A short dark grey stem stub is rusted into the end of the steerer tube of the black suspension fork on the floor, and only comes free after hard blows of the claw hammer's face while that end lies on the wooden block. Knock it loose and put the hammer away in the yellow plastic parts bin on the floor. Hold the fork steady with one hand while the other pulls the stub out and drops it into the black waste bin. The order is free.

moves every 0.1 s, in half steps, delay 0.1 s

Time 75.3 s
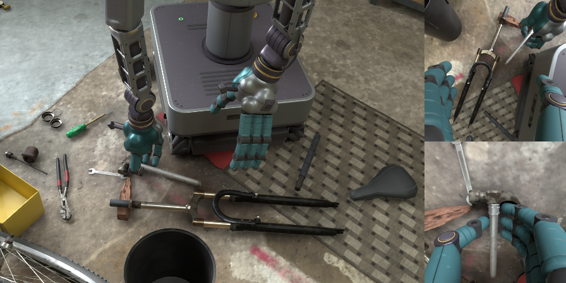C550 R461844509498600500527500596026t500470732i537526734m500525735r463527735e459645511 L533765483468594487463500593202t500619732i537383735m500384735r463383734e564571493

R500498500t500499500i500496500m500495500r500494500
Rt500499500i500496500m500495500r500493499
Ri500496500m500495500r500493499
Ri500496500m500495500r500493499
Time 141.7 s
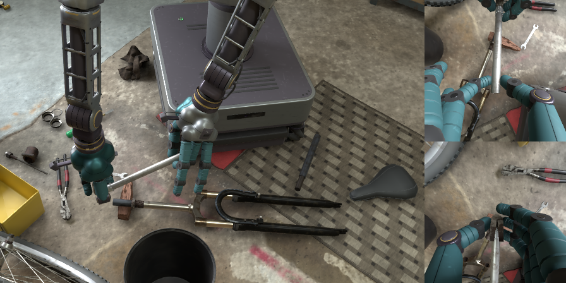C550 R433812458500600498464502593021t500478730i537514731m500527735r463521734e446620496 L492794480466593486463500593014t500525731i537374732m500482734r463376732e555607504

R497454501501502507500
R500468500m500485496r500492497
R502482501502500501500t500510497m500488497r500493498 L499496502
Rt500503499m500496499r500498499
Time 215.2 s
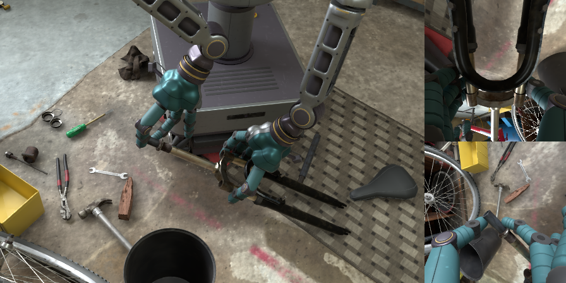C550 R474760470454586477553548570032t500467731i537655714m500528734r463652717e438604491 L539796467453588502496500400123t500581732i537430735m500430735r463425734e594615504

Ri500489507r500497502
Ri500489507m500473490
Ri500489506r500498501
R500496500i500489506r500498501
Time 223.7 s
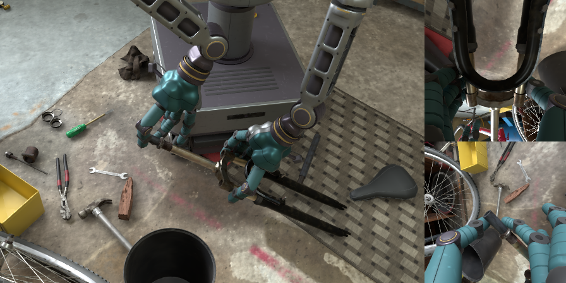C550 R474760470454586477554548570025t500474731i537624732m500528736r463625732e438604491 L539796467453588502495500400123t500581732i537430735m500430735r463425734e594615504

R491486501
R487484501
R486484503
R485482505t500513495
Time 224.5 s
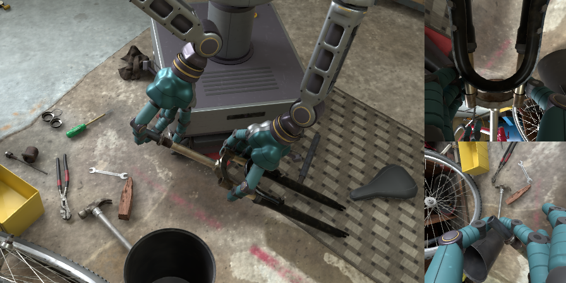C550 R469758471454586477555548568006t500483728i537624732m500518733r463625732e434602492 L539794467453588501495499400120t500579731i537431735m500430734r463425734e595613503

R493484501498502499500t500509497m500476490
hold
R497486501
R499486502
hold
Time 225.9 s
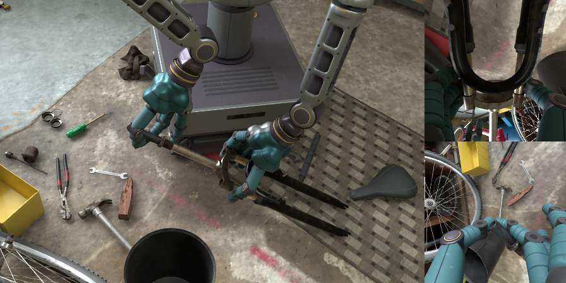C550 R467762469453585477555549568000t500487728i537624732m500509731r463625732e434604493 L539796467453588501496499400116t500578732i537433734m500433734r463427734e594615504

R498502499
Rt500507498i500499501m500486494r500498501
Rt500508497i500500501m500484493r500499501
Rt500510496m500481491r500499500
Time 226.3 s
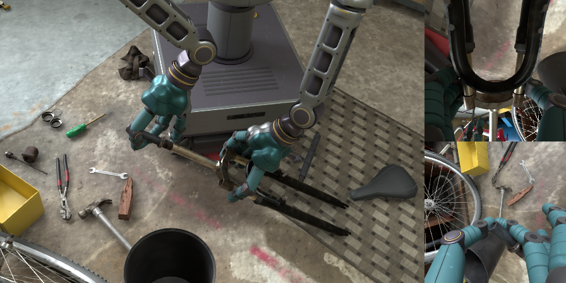C550 R467764469454586477556549567000t500487729i537624732m500509731r463624732e434605494 L539796467453588501496499400117t500578732i537434734m500433734r463427734e594615504

Rt500512495m500479490
hold
Rt500512495i500500499m500478490r500501500 L499496502500500500500
Rm500479490r500501500
Rt500511495 L501492503
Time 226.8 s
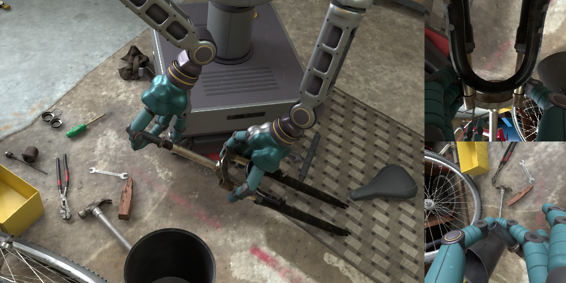C550 R467763469454586477556548567000t500487729i537623733m500509732r463623732e434605494 L539797467453588501496499400116t500578732i537434734m500433734r463427734e594615504

Ri500501500
Rt500510495m500480490
Rm500481491
Rt500502500i500499500m500491496r500499500
Rt500476510i500497501m500518508r500497501
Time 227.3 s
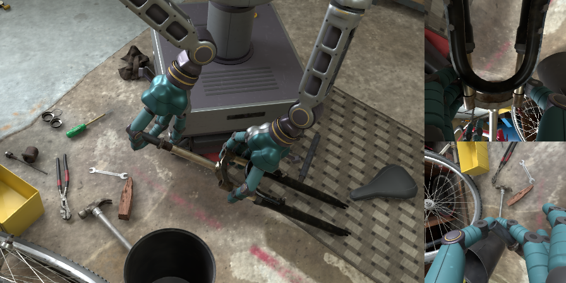C550 R467764469454585476555549568000t500487729i537624732m500510732r463624732e434605494 L539797467453588501496499400116t500578732i537434734m500433734r463427734e594616504

Rt500429513i500495502m500566512r500495502
Rt500407506i500494502m500600504r500494502
Rt500416495
Rt500454492m500546492
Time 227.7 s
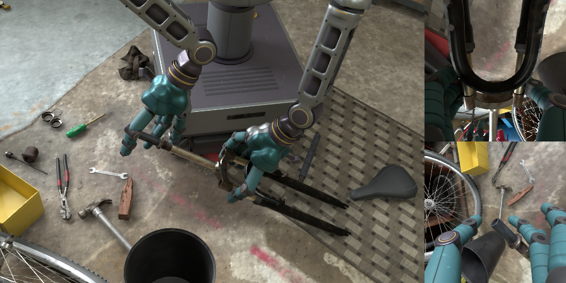C550 R467763469454586476556549567104t500433743i537620734m500566745r463620734e434605494 L539798467453589501496499400116t500577732i537434734m500433734r463426734e594616504

Rt500475492m500520493
Rt500488495m500509496
Rt500491496
Rt500494497
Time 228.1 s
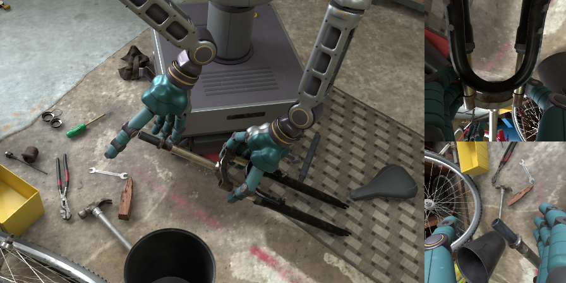C550 R467763469454586477556548567202t500384734i537617735m500615735r463617735e434605494 L539798467453589501496499400116t500577732i537434734m500433734r463426734e594616504

Rt500498499i500505498r500505498
Ri500519491r500519491
Ri500527487r500527487
Ri500537478r500537478
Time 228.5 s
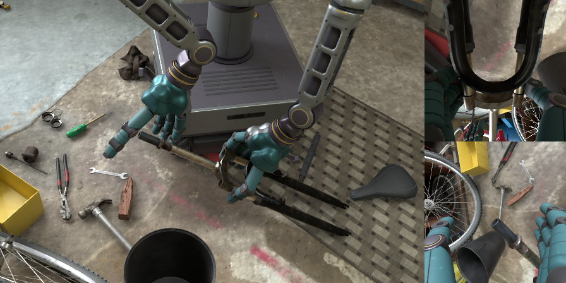C550 R467763469454586477556548567202t500380732i537623732m500616734r463623732e434605494 L539798467453588501496499400116t500577732i537434734m500433734r463426734e594616504

Ri500524485r500524485
Ri500518486r500518487
Ri500510492r500510492
hold
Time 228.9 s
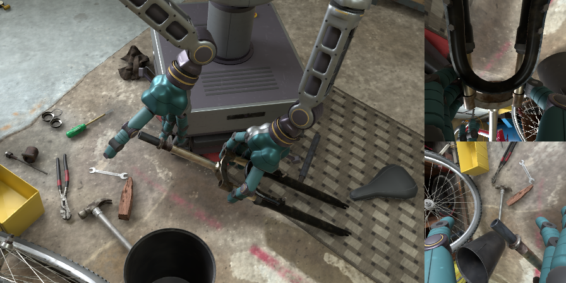C550 R467763469454586477556548567202t500380732i537657712m500617734r463657712e433605494 L539797467453588501496499400116t500577732i537434734m500433734r463426734e594616504

R499496502
R481494505
R457490510
R429488516
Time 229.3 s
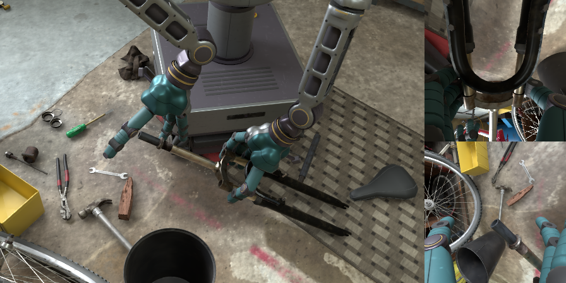C550 R466763469454586477556548567202t500381732i537664706m500617734r463664707e433605494 L539798467453588501496499400116t500577732i537434734m500433734r463426734e594616504

R412488520500498500500
R412494520503492499500
R426500524508486497500
R445510523510480496500
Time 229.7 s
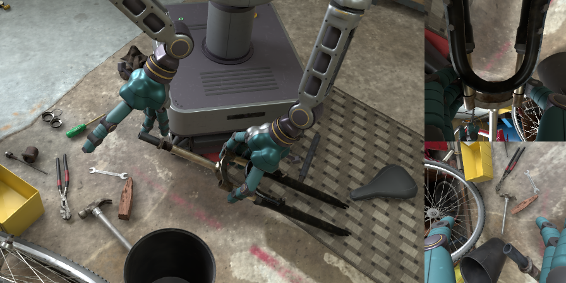C550 R450762472455586476554548569202t500381732i537664707m500617734r463664707e422599498 L539797467453588501496499400116t500577732i537434734m500433734r463426734e594616504

R462518519513474495500
R474524522516470492500
R476524521516468492500
R478526521516468492500
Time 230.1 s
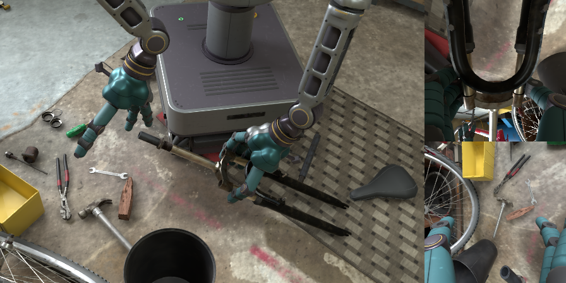C550 R441767476462590477542539582202t500380732i537664707m500617734r463664707e416593501 L539798467453588501496499400116t500577732i537434734m500433734r463426734e594616504

R479526520516466492500
R479526520519466490500
R479526520519468490500
R479526520519468490500
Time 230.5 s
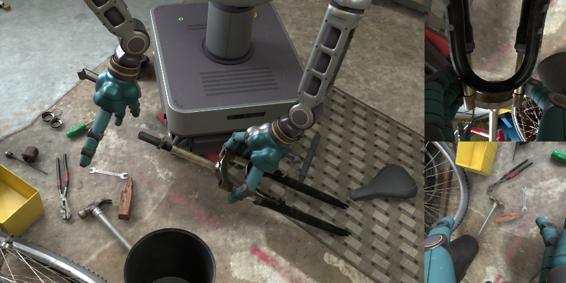C550 R437773480472594480522527594202t500380732i537664707m500617734r463664707e415590501 L539797467453588501496499400116t500577732i537434734m500433734r463426734e594616504

R479526520519468490500
R479526520516468492500
R481530520516470492500
R481538520516472493500
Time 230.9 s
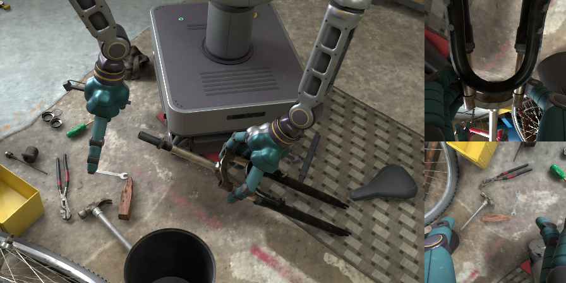C550 R433780484482597486501514599202t500380732i537664707m500617734r463664707e417588499 L539797467453589501496499400116t500577732i537434734m500433734r463426734e594616504

R485546515513476495500
R489560517510482496500
R491572518508488497500
R497586518
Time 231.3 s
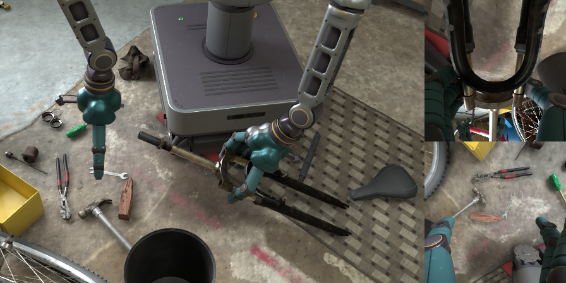C550 R430791487489599493483505598202t500380732i537664707m500617734r463664707e422594497 L539797467453589501496499400116t500577732i537434734m500433734r463426734e594616504

R498594516502496501500
R499598517
R499596513
R500586515
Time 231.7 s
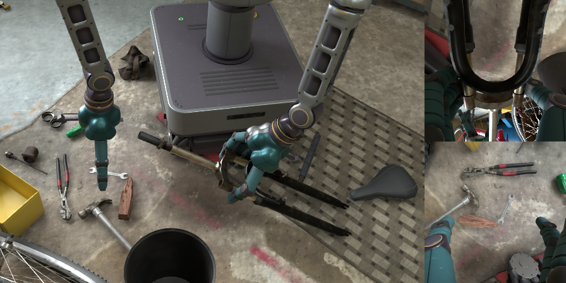C550 R429810490491599496480502598202t500380732i537664707m500617734r463664707e430613500 L539797467454589501496499400116t500577732i537434734m500433734r463426734e594616504

R499574513
R500558511
R501544507
R500522504
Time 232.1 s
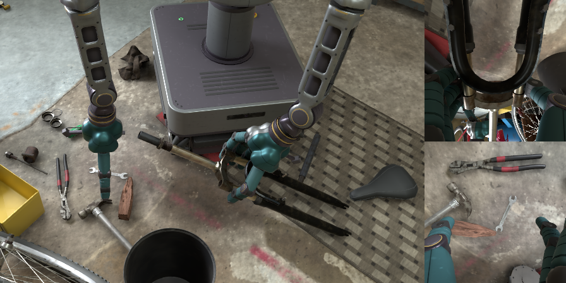C550 R429827492491599496480502598202t500380732i537664707m500617734r463664707e439630506 L539797467453589501496499400116t500577732i537434734m500433734r463426734e594616504

hold
R497496501
hold
hold
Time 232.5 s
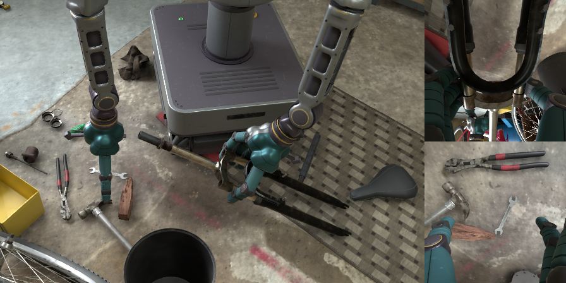C550 R429831493490599495480503598202t500380732i537664707m500617734r463664707e441633508 L539797467453588501496499400116t500577732i537434734m500433734r463426734e594616504

hold
hold
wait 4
Re493504508
Re484504513
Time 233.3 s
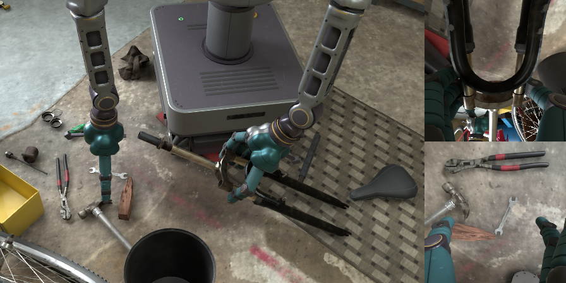C550 R429831493490599495480503598202t500380732i537664707m500617734r463664707e440633508 L539797467453588501496499400116t500577732i537434734m500433734r463426734e594616504

Re480506518
Re481506520
Re478508523
Re473508528
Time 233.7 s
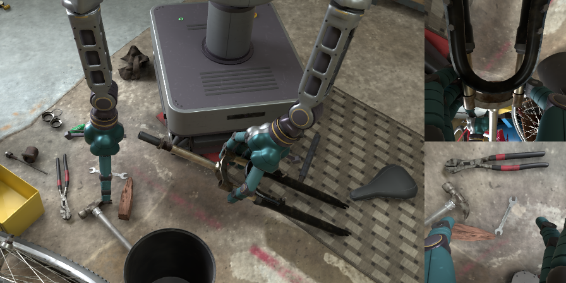C550 R429831493489599495480503598202t500380732i537664707m500617734r463664707e436634511 L539797467453588501496499400116t500577732i537434734m500433734r463426734e594616504

R500496500e469510533
Re467512538
Re465514542
Re465516548
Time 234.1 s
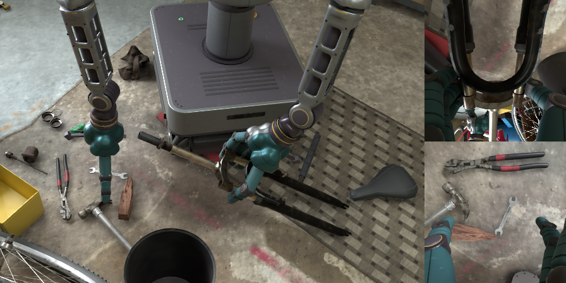C550 R429831493489599496479502598202t500380732i537664707m500617734r463664707e430635517 L539797467453588501496499400116t500577732i537434734m500433734r463426734e594616504

R500502500e474522548
R498526499e511540537
R496548500
R496552500
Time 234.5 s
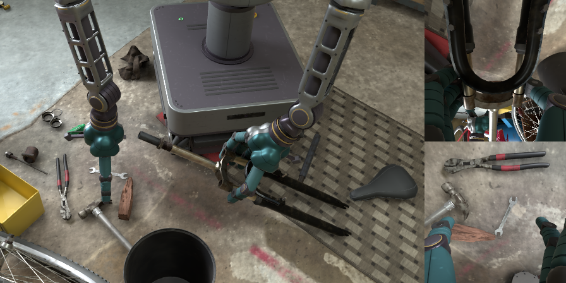C550 R429833493490599496480502598202t500380732i537664707m500617734r463664707e427639524 L539797467453588501496499400116t500577732i537434734m500433734r463426734e594616504

R494540498
R499526497
R497516501
R496508509
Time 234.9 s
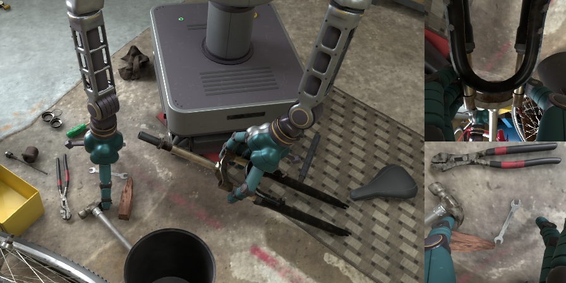C550 R428842493491599496480503598202t500380732i537664707m500617734r463664707e436648528 L539797467453589501496499400116t500577732i537434734m500433734r463426734e594616504

R494504515
R493500523
R490498529e488502514
R490498535t500502501e484502519
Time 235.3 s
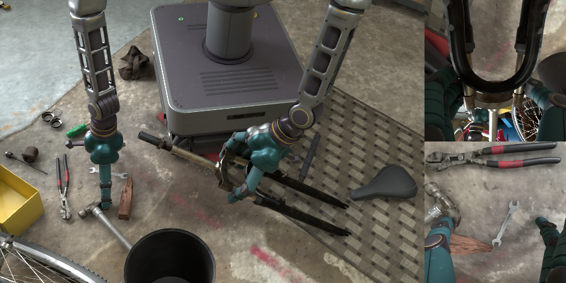C550 R427844495490599495480503598202t500379731i537664707m500616735r463664707e437650530 L539797467453588501496499400116t500577732i537434734m500433734r463426734e594616504

R491498537t500503501
R492498536m500502500
R492496531t500504502
R493496523
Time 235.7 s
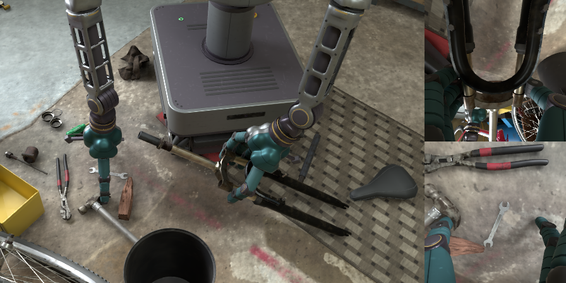C550 R425844501490599495480503598202t500379731i537664707m500616735r463664707e433649533 L539797467453588501496499400116t500577732i537434734m500433734r463426734e594616504

R496496516
R500492504t500504501
R501484498
R499462491t500504501
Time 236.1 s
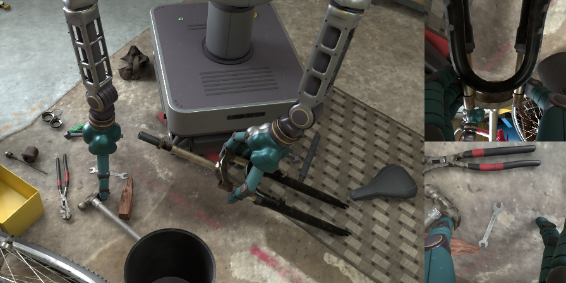C550 R424844504490599495480503598202t500380732i537664707m500617735r463664707e430649535 L539797467453588501496499400116t500577732i537434734m500433734r463426734e594616504

R492446484499502502500
R476444469500502506500t500499500m500499500
R465456460501500509500t500498500
R456478454501500507500t500498499
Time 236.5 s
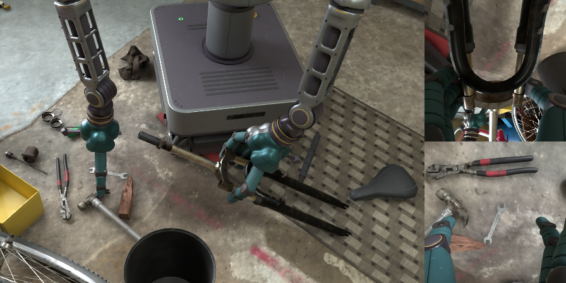C550 R422836501487599495480503598202t500383733i537664707m500617735r463664707e423642533 L539797467453588501496499400116t500577732i537434734m500433734r463426734e594616504

R455496456
R472502469
R488500482t500499500
hold
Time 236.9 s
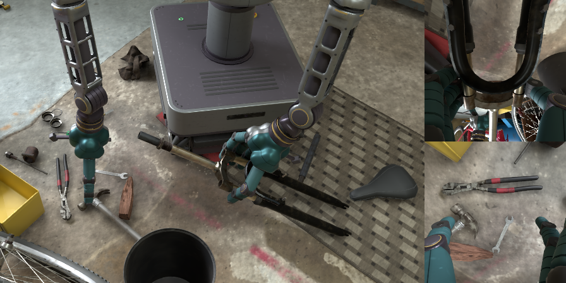C550 R414835492485599495480502598202t500381732i537664707m500616735r463664707e427641527 L539798467453589501496499400116t500577732i537434734m500433734r463426734e594616504

hold
hold
hold
hold
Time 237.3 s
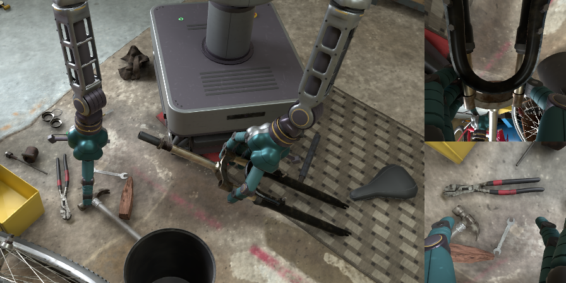C550 R413835491484599495480501598202t500380732i537664707m500616735r463664707e428642527 L539797467453588501496499400116t500577732i537434734m500433734r463426734e594616504

hold
hold
R501494503
hold
hold
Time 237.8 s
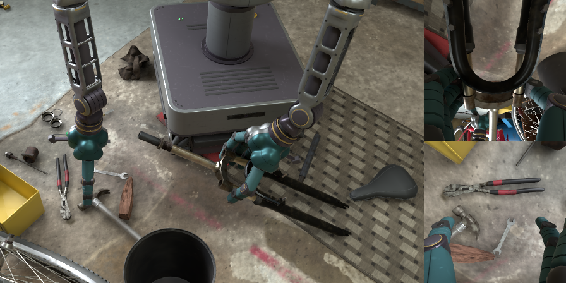C550 R413835491484599495480502598202t500380732i537664707m500616735r463664707e428642527 L539797467453588501496499400116t500577732i537434734m500433734r463426734e594616504

R502496501
R506510496501500503500
R507524492
R509528495501500503500
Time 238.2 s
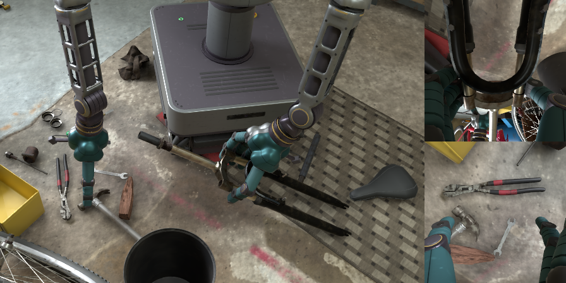C550 R414837491484599496480501598202t500380732i537664707m500616735r463664707e429643527 L539797467453588501496499400116t500577732i537434734m500433734r463426734e594616504

R500522500
R498514506
R494508510
R494502515
